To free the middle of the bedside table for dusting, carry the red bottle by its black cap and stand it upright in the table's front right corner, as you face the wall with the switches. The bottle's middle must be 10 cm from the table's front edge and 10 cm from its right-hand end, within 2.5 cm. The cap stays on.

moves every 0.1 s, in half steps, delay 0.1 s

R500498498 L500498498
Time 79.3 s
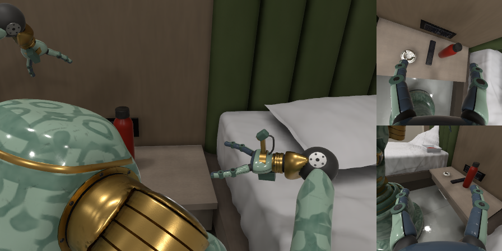C527 R519583380408517536534485593083t500451596i500549597e540611316 L414559446514576564593467519083t500550596i500451597e364546377

L506506502502502502500
L519518507506506506500
L533532516511510509500
L546546523513512513500
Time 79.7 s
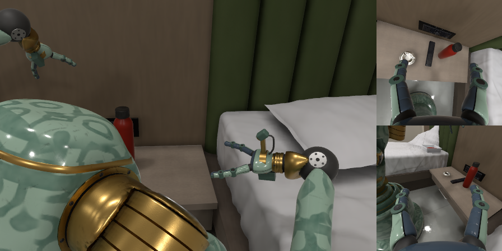C527 R519582380408517536534485593083t500451596i500549597e540611316 L417562448514574566594469515083t500550596i500451597e364546379

L556556528517516517500
L562564532519518519500
L567568533521518519500
L567570535521518519500
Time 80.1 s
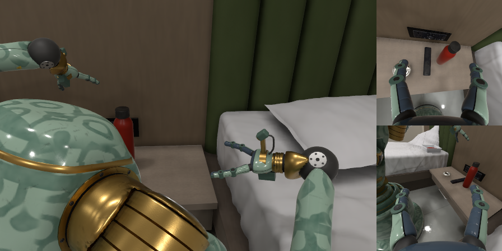C527 R519582380408517536534485593083t500450596i500549597e540611316 L430575455513567573598481500083t500550596i500451597e368549390

L561564534519518519500
L552554530515514517500
L542542525513512513500
L532534520511510509500
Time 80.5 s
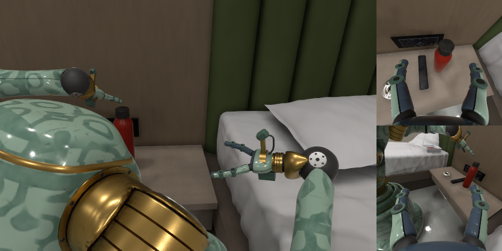C527 R519582380408517536534485593083t500450596i500549597e540611316 L443589463514559580599495486083t500550596i500451597e376560405

L521524515506506506500
L513514511504504504500
L506506506
hold
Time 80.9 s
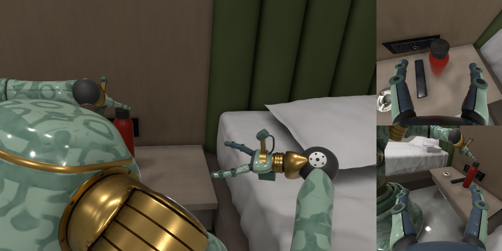C527 R519582380408517536534485593083t500450596i500549597e540611316 L447594466516556581598500481083t500550596i500451597e381567410

L500498498
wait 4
L500496496
hold
L498496498
hold
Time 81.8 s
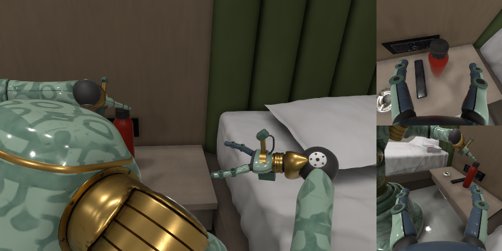C527 R519582380408517536534485593083t500450596i500549597e540611316 L447594466516556581598500481083t500550596i500451597e381567410

hold
L503506508t500495500i500507500
L503516520t500489501i500510501
L504524532502500500500t500489503i500516504
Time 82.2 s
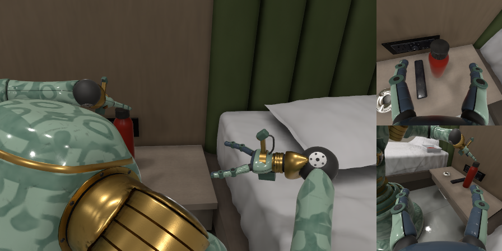C527 R519582380408517536534485593083t500450596i500549597e540611316 L447595467516556582598500481083t500548597i500452597e381567410

L505530540t500499499i500502499
L507530540t500500499i500501499
L506524534t500501498i500497498
L506516524t500497499i500501499
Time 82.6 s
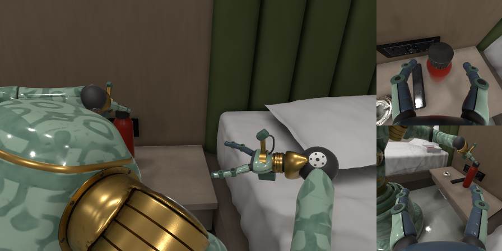C527 R519582380408517536534485593083t500450596i500549597e540611316 L449601475516555582598500481068t500541597i500462598e385573413

L503510518t500492501i500513501
L503506512t500476499i500536494
L500502506t500494500i500509500
L500500502t500507499i500488499
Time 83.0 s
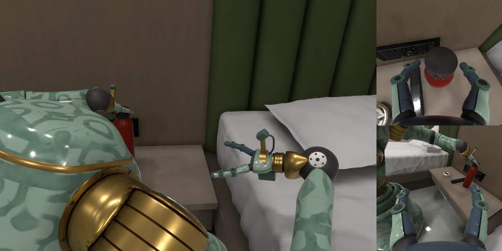C527 R519582380408517536534485593083t500450596i500549597e540611316 L449604480516555582598500481046t500531597i500474598e387576414

Lt500511499i500482499
Lt500507499i500486499
Li500495499
Lt500490500i500506500
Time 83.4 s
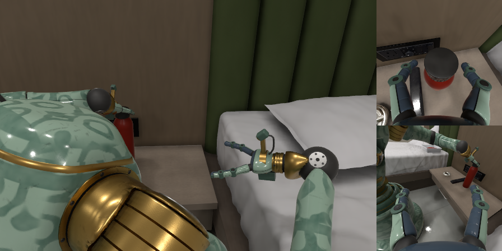C527 R519582380408517536534485593083t500450596i500549597e540611316 L450605481516555582598500481065t500538596i500463597e388576414

Lt500483500i500512500
Lt500487500i500512500
Lt500495500i500512500
Lt500505500i500505500
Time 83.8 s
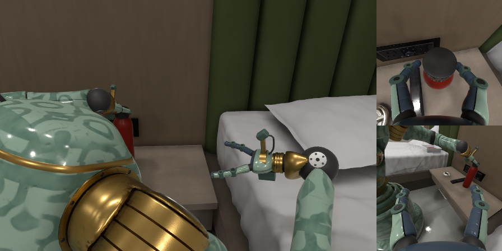C527 R519582380408517536534485593083t500450596i500549597e540611316 L450605481516555582598500481044t500526596i500471597e388576414

Lt500490498i500523494
Lt500473491i500537482
Lt500468488i500541474
L500496498t500468486i500541472
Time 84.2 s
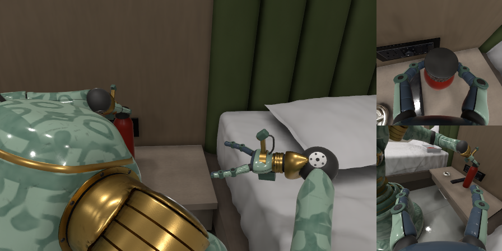C527 R519582380408517536534485593083t500450596i500549597e540611316 L450605481516555582598500481038t500527596i500478596e388576414

L500490498t500464482i500543468
L500482498
L502468496t500465483
L504460496i500543469
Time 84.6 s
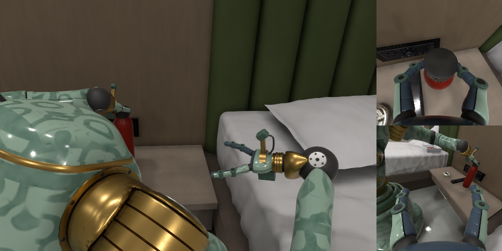C527 R519583380408517536534485593083t500450596i500549597e540611316 L450603481516555582598500481037t500526596i500478596e388576414

L506458494
L508464493t500466484i500543470
L508472493
L508482493
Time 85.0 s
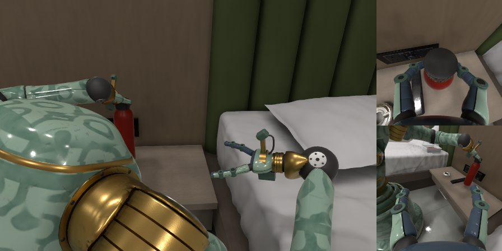C527 R519582380408517536534485593083t500450596i500549597e540611316 L451596480516555582598500481037t500526596i500478596e388574415

L506488496
hold
hold
hold
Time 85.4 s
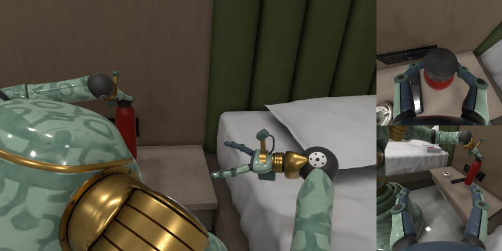C527 R519582380408517536534485593083t500450596i500549597e540611316 L452594480516555582598500481037t500526596i500478596e389574415

hold
hold
hold
Lt500467485i500542471
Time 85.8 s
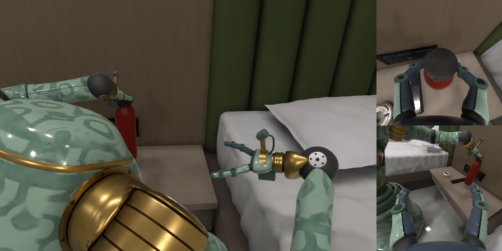C527 R519582380408517536534485593083t500450596i500549597e540611316 L452594480516555582598500481037t500526596i500478596e389574415

hold
hold
hold
L509494491
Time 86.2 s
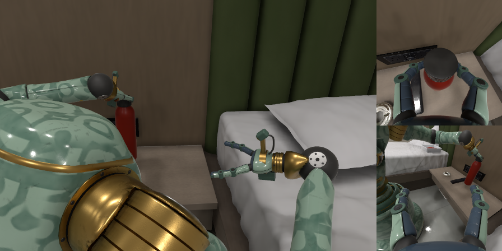C527 R519582380408517536534485593083t500451596i500549597e540611316 L452594480516555582598500481037t500526596i500478596e389574415

L523494486
L535494481500506500500
L543492479500512500500e523508512
L554492472500518500500e527508514
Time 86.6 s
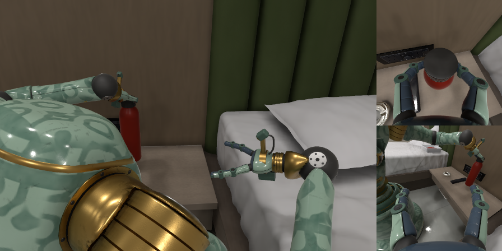C527 R519582380408517536534485593083t500450596i500549597e540611316 L457594478517555582598500479037t500526596i500478596e391576417

L566492467500522500500
L577494462500524500500
L583496460500526500500
L581500460500526500500
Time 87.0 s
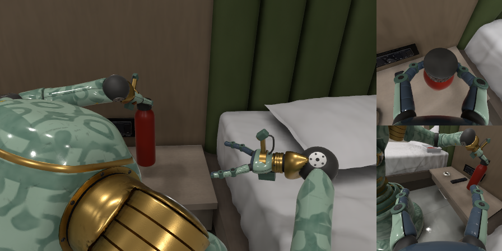C527 R519582380408517536534485593083t500450596i500549597e540611316 L471593471530555578593500464037t500526596i500478596e398579420

L577502462500524500500
L570506467502522500500
L562512469502520500500
L548518474500514500500
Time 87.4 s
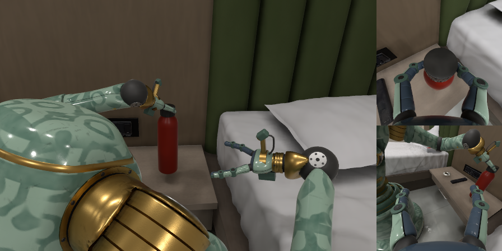C527 R519582380408517536534485593083t500450596i500549597e540611316 L489595463543555571585501448037t500526596i500478596e409584423

L537524481500508500500
L527526486
L519524489
L509520491
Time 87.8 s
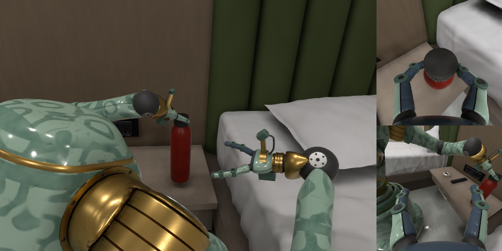C527 R519582380408517536534485593083t500450596i500549597e540611316 L498600459548555568581501442037t500526596i500478596e415588423

L504514496
L500508498
L500504498
hold
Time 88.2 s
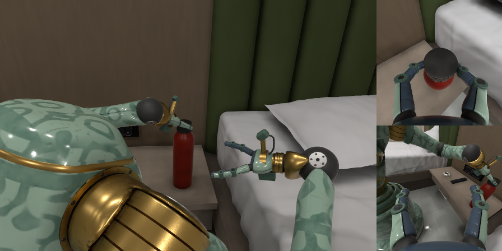C527 R519582380408517536534485593083t500450596i500549597e540611316 L500605459548555568581501442037t500526596i500478596e417590422

hold
L498500498t500481495i500526490
L498498498t500501500i500501500
L496496496t500502500i500498500
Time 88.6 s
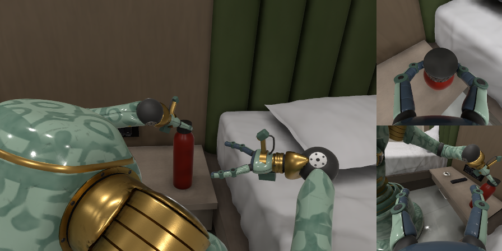C527 R519582380408517536534485593083t500450596i500549597e540611316 L500605459548555568581501442037t500526596i500478596e417590422

L495492492t500504500i500497500
L491486485t500509500i500489500
L484480479498500500500t500519500i500475499
L478472470t500518501i500476500
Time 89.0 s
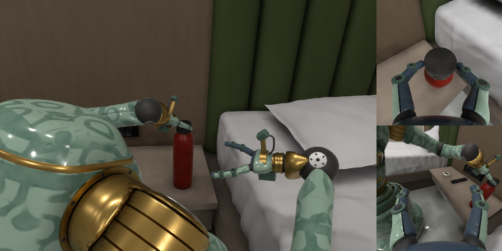C527 R519583380408517536534485593083t500450596i500549597e540611316 L498603457548555568581501442047t500531596i500473597e415589422

L473462462496500502500t500511500i500485499
L469456456494500502500t500504500
L466454452494500502500
L469456456496498502500
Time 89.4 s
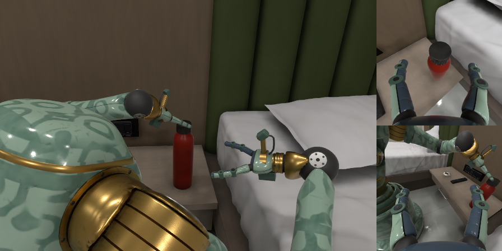C527 R519582380408517536534485593083t500450596i500549597e540611316 L493596449547558566581500442083t500549597i500450596e411586422

L473462464496498502500
L482472473498500502500
L489482483498500502500
L493490490
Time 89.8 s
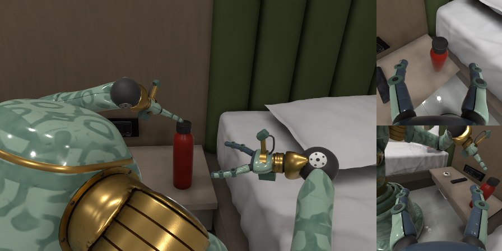C527 R519582380408517536534485593083t500450596i500549597e540611316 L487588441546560565582500442083t500549597i500450596e408582423

hold
hold
hold
hold
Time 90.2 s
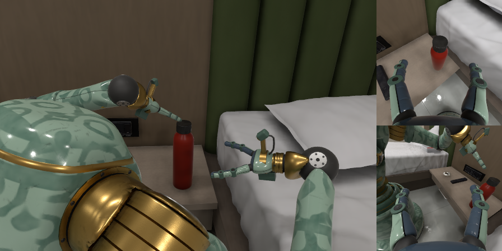C527 R519582380408517536534485593083t500450596i500549597e540611316 L486587440546561565582500442083t500549597i500450596e408582423

hold
hold
hold
hold
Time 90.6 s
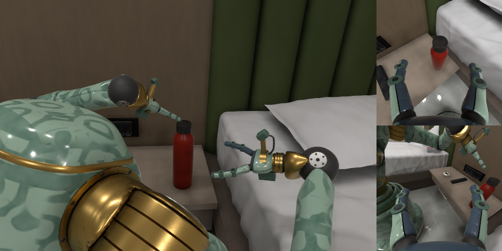C527 R519582380408517536534485593083t500450596i500549597e540611316 L486587440546561565582500442083t500549597i500450596e408582423

hold
hold
hold
hold
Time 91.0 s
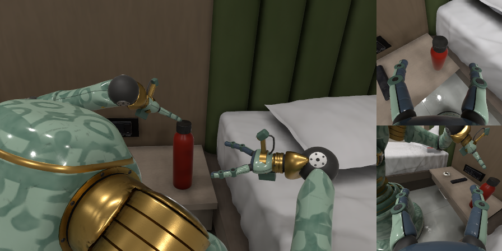C527 R519582380408517536534485593083t500450596i500549597e540611316 L486587440546561565582500442083t500549597i500450596e408582423

done
